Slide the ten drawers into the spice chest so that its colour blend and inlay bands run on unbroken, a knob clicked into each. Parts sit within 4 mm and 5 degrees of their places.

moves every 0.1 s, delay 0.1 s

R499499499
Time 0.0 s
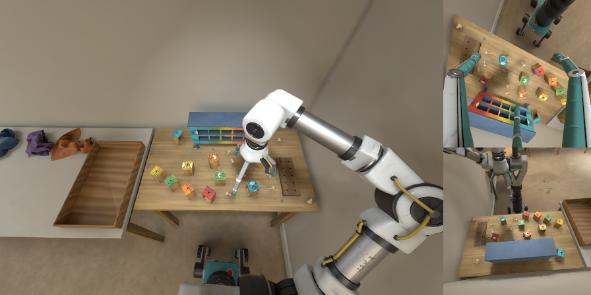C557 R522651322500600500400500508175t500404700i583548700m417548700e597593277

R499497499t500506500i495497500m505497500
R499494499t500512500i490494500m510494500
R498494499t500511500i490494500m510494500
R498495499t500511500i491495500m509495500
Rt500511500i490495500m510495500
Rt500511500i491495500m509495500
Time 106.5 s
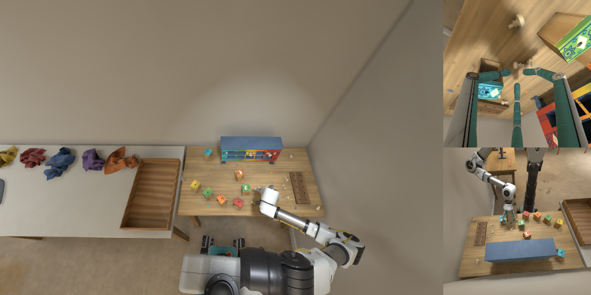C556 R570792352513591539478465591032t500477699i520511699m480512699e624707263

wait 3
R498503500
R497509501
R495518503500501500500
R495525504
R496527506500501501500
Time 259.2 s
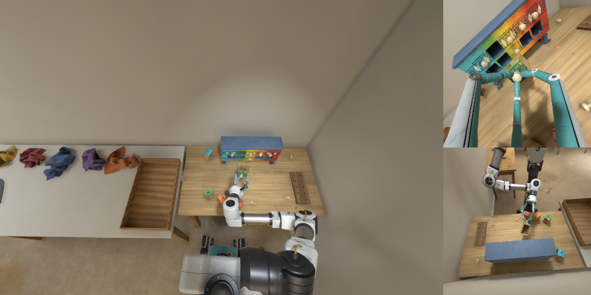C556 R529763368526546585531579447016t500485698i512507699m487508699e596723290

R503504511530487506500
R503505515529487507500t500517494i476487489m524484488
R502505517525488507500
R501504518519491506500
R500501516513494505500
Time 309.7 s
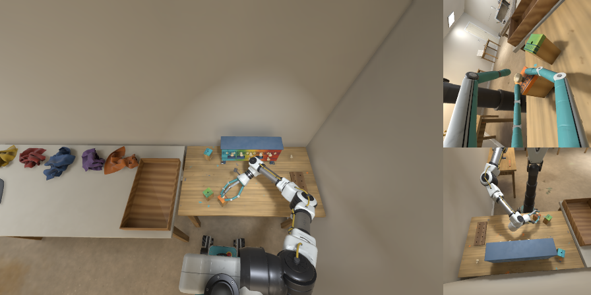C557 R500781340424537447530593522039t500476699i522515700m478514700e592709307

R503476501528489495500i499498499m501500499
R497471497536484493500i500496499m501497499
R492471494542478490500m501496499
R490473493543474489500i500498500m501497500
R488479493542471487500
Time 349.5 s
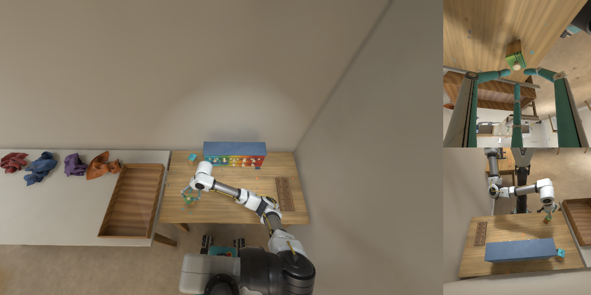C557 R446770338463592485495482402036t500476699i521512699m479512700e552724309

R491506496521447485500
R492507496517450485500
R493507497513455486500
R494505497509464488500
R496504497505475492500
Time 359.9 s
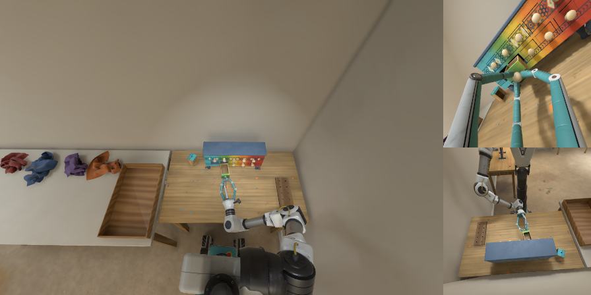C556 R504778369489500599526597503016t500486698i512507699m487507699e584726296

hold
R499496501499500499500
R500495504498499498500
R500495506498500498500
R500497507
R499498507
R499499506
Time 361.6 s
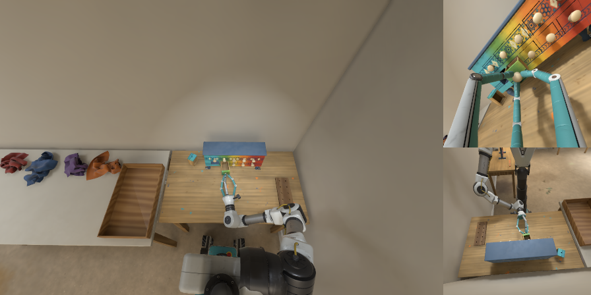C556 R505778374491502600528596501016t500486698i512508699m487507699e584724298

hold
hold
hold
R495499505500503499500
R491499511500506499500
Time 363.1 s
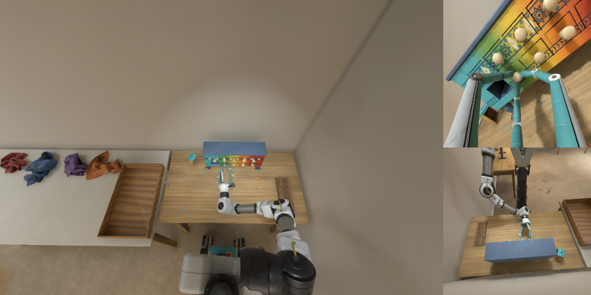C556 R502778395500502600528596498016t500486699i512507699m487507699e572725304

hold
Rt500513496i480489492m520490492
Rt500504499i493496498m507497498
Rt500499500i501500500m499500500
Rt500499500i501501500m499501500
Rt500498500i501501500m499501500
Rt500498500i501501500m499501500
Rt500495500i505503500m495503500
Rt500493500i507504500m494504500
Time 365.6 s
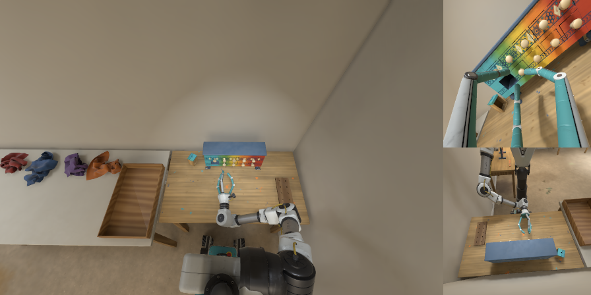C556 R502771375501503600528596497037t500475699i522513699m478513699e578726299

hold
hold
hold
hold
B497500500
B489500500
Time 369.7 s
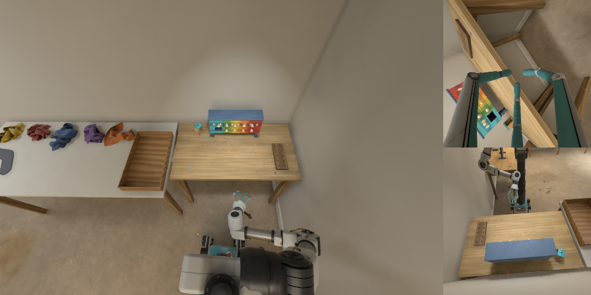C556 R537802348527570566409541495030t500479700i519511699m482511699e597732269

R546540471488556529500e502506471
R545540472489559524500e496509474
R546541472489561519500
R546541473490562513500
R546541473490562508500
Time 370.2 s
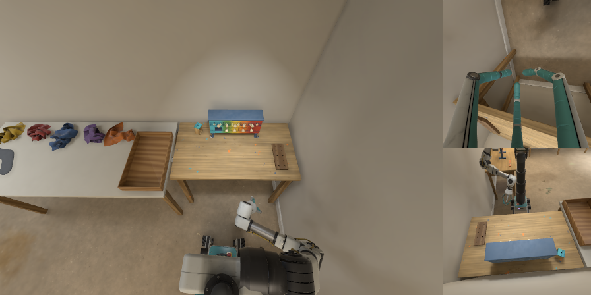C556 R557822333535591524427511567030t500479700i519511699m482511699e597736257

R541538475491557504500
R536533478492549500500
R526525483494536498500
R518516489496524497500
R509508494498513498500
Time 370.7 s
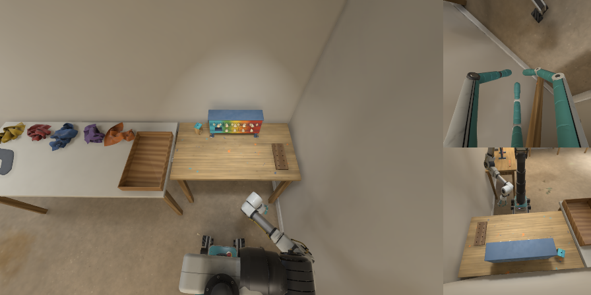C556 R573837321535593486491519598030t500479700i519511699m482511699e587741254

hold
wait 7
R500498500
hold
hold
hold
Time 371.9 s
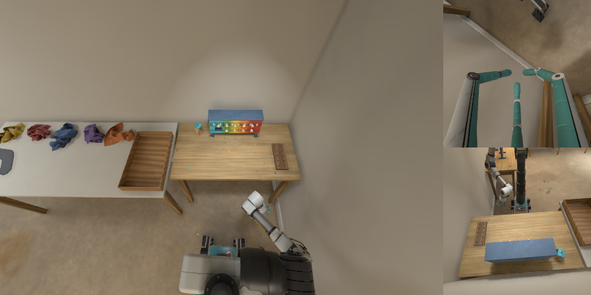C556 R576838320535592482499520598030t500479700i519511699m482511699e585742255

B499500500
B491504500
B477511500
B465517500
B461519500
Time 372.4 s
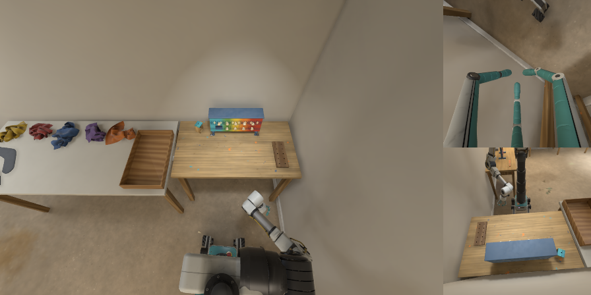C557 R573839319535592481499520598030t500479700i519511699m482511699e583742256

B465517500
B476511500
B491504500
B500504500
B502512500
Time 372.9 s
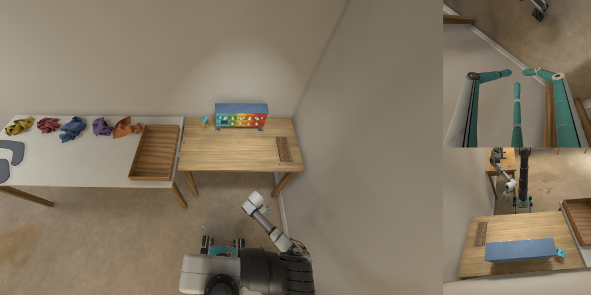C556 R578838321535592482499520598030t500479700i519511699m482511699e588742256

B500522500
B500531500
B500540500
B499547499
B499551499
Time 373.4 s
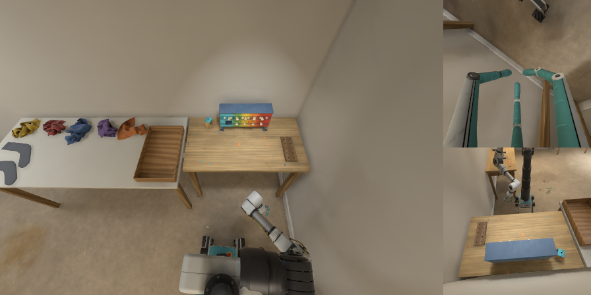C556 R571838321535592482499520598030t500479700i519511699m482511699e583742256

B499555500
B499559500
B498564500
B498567500
B499569500
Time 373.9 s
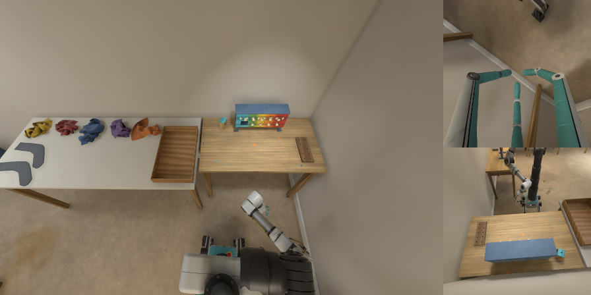C556 R573838321535592482499520598030t500479700i519511699m482511699e586742255

B499570499
B499570499
B499569500
B499567500
B499564500
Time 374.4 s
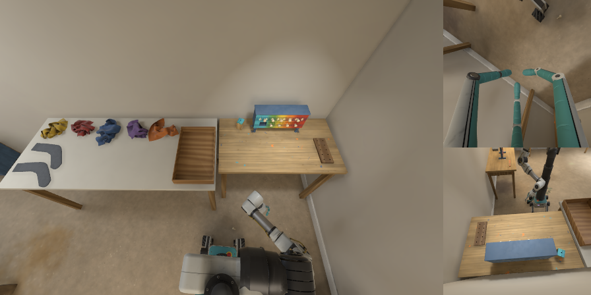C556 R575838321535592482499520598030t500479700i519511699m482511699e589742255

B499561499
B499556499
B499550500
B499544500
B499537500
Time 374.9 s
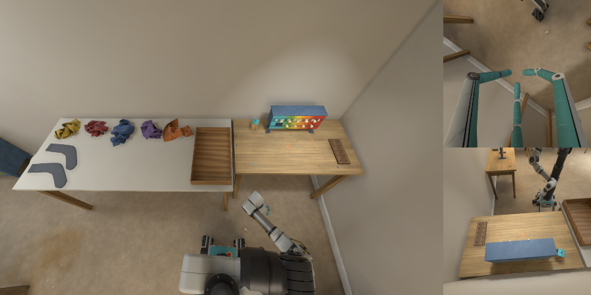C556 R577838320535592482499520598030t500479700i519511699m482511699e590742255

B499530500
B499522500
B500514500
hold
hold
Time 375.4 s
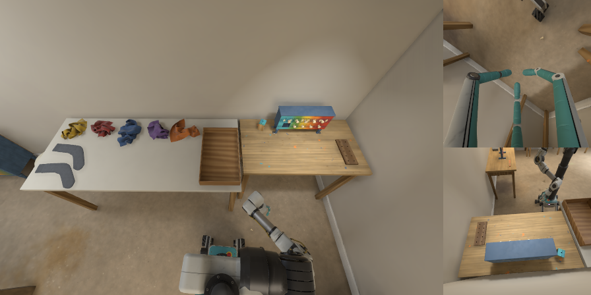C556 R578838320535592482499520598030t500479700i519511699m482511699e589742255

hold
hold
hold
hold
hold
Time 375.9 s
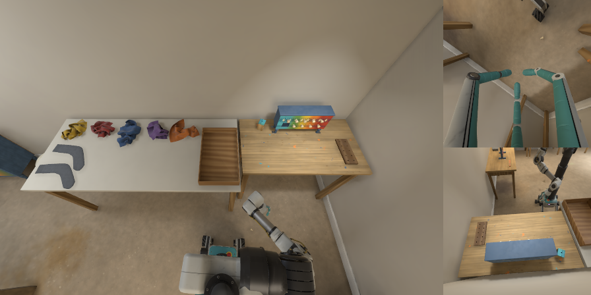C556 R576839320535592482499520598030t500479700i519511699m482511699e585742255

R499499499
R500501499
R500505499e498507498
R500509499e496513497
R499514499e496519497
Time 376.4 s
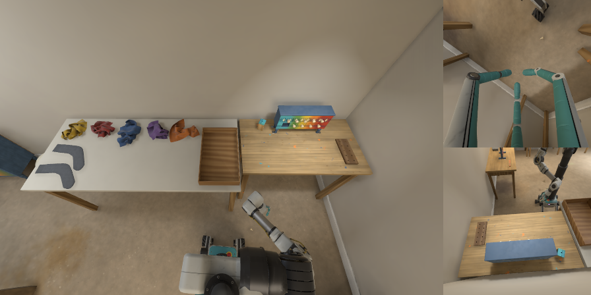C556 R576839320535592482499520598030t500479700i519511699m482511699e585742255

R499517500e497521497
R499521500e497524498
R499524499e496526498
R499528499e495527498
R499529499e495527498
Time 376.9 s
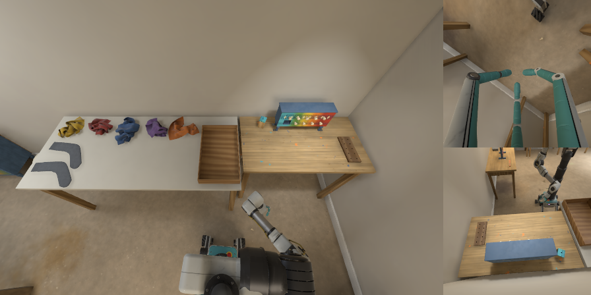C556 R576839320535592482499520598030t500479700i519511699m482511699e583742254

R500528499e496527498
R500525499e498527498
R499525499e498527498
R499525499e499527499
R499526499e499527499
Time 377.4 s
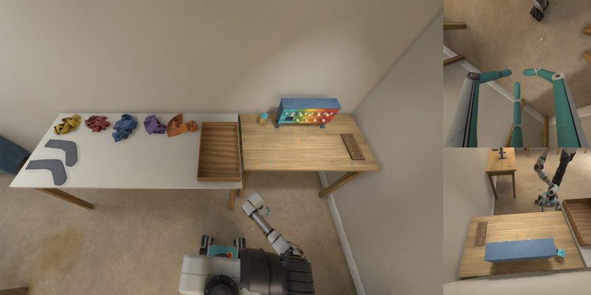C556 R576840319535592482499520598030t500479700i519511699m482511699e581743252

R499524499e499527499
R499524499e499527499
R499523499e499527499
R500525499e499527499
R499525499e499527499
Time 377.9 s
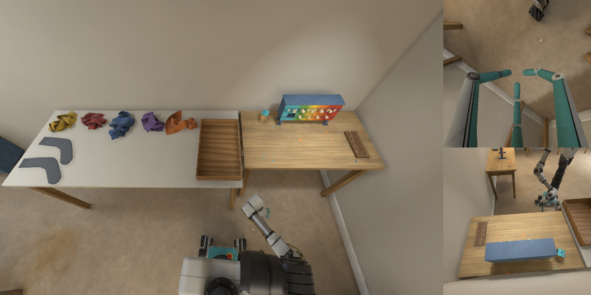C556 R576840316535592482499520598030t500479700i519511699m482511699e580744249

R499525499e499527500
R499524499e499527500
R500525499e499527500
R500525499500500500500e499527500
R500525499e499527500
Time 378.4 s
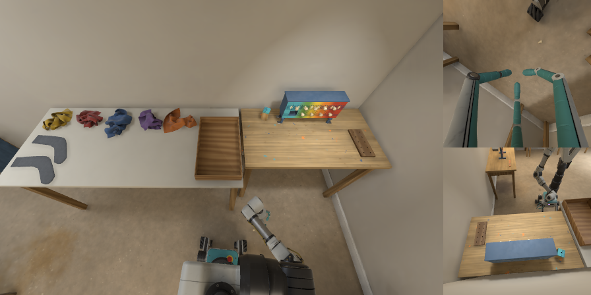C556 R575841312535592482499520598030t500479700i519511699m482511699e579744244

R499525499e499527500
R499524499e500527500
R499524499e500527500
R500526499e500527500
R500526499e499527500
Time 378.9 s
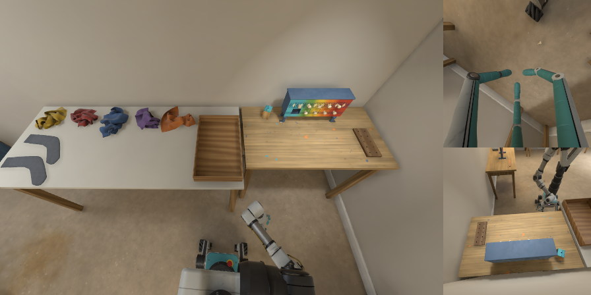C556 R575841305535592481499520598030t500479700i519511699m482511699e578745237

R499525499500500500500e499527500
R499525499e499527500
R499524499e500527500
R500525499e500527500
R500524499e500527500
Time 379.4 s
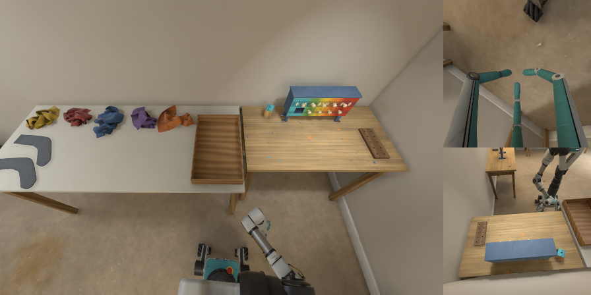C556 R574841295535592481499521598030t500479700i519511699m482511699e577745227

R499524499e500527500
R499524499e500527500
R499526499e499527501
R500525499e499527501
R500525500500500500500e499527501
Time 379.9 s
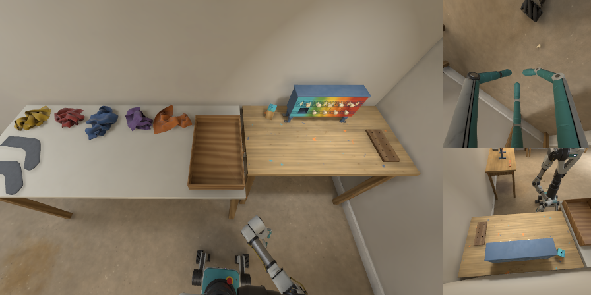C556 R573840282535592481499521598030t500479700i519511699m482511699e576745214

R500524500e499527501
R499525500e498527501
R499524500e498527500
R499524500e498527500
R500523500e498527500
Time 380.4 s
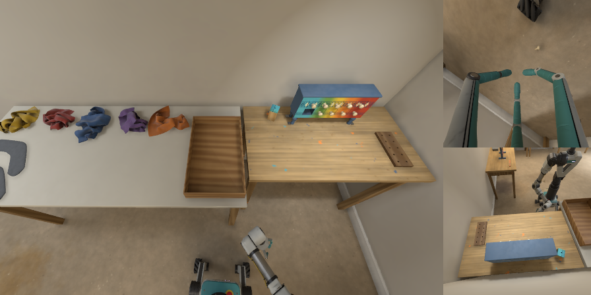C556 R572838267535592481499521598030t500479700i519511699m482511699e574744198

R500522500e498526499
R500518501e499525499
R500514501e498521499
R501510501501500499500e497516499
R500505501e496510499
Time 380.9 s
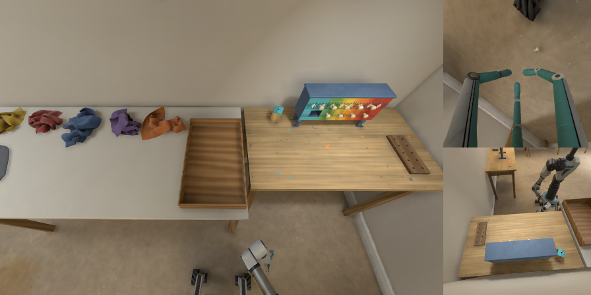C557 R571834251535592481499521598030t500479700i519511699m482511699e572741181

Re496505499
R500500500
hold
hold
R499501499
R499506498e494506499
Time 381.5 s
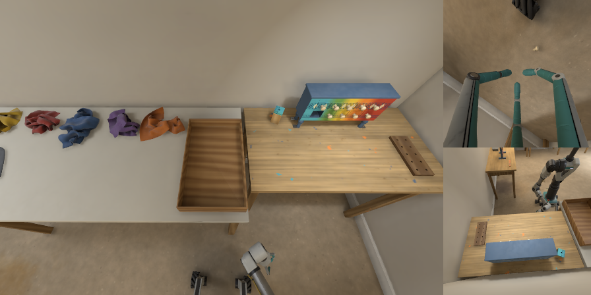C557 R571832249535592482499520598030t500479700i519511699m482511699e571742178

R499515496499500500500e489515497
R499524494e486523496
R500531495499500500500e485527497
R499532497e486527498
R500529499e489526499
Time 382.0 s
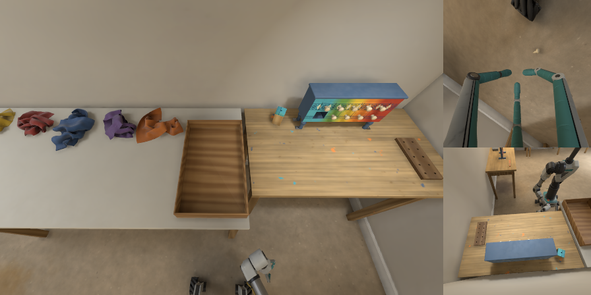C557 R570832237535592480499521598030t500479700i519511699m482511699e566740167

R499525499e491525499
R500524500e491525499
R500523500e491525500
R500524502e489525500
R500522503e488525500
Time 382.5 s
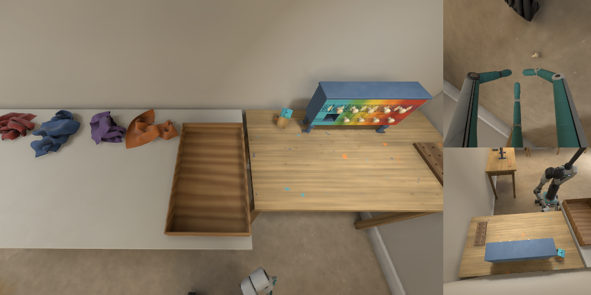C557 R568828217535592480499522598030t500479700i519511699m482511699e560735147

R500518504e487524500
R500510505502500500500e486518499
Re490510499
R500499502
hold
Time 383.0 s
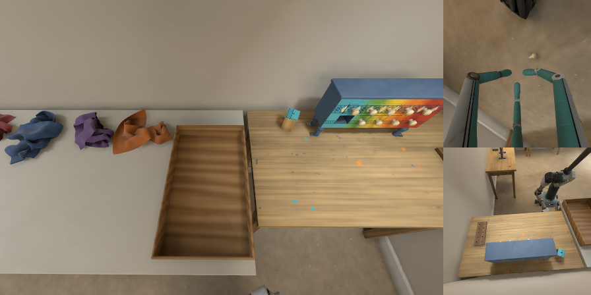C557 R567820203534592482499520598030t500479700i519511699m482511699e553729129

hold
hold
R500504499501500501500
R501510501502500504500
R503520502504500508500
R505529505507500513500
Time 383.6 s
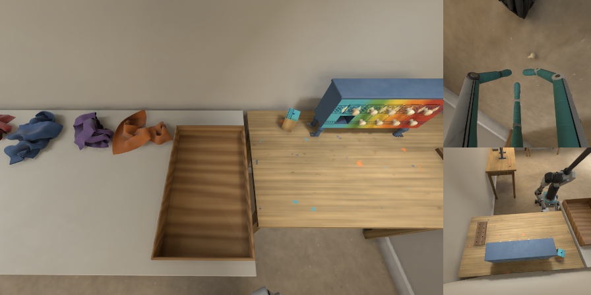C557 R567821203533593483498519598030t500479700i519511699m482511699e553729129

R506540506509500516500
R507546506509500517500
R507544506508500515500
R506537505507500512500
R503526503505500508500
